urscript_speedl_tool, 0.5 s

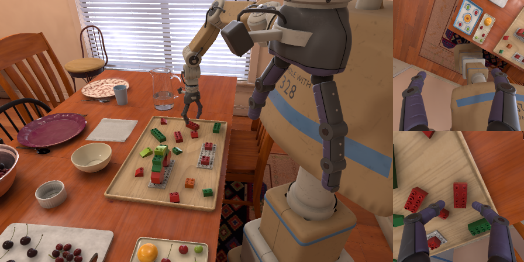R -26 635 1079, 0 100 -1, 69 0 73, 53, tips 0 -35 146, 0 35 147. L 106 182 260, 0 100 0, -34 0 94, 126, tips 0 75 146, 0 -74 147. Base. Camera 695, -1 55 84, 100 1 0

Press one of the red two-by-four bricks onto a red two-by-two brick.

speedl(in_tool([0.009, 0.005, 0.013, 0.00, 0.00, -0.03]), a=5) # right
rq_move(147) # right
set_thumb([0.000, 0.000, 0.000]) # right
set_index([0.000, 0.000, 0.000]) # right
speedl(in_tool([0.000, -0.001, 0.000, 0.00, 0.00, 0.00]), a=5) # left
rq_move(0) # left
set_thumb([0.000, 0.000, 0.000]) # left
set_index([0.000, 0.000, 0.000]) # left
set_base([0.000, 0.000, 0.000])
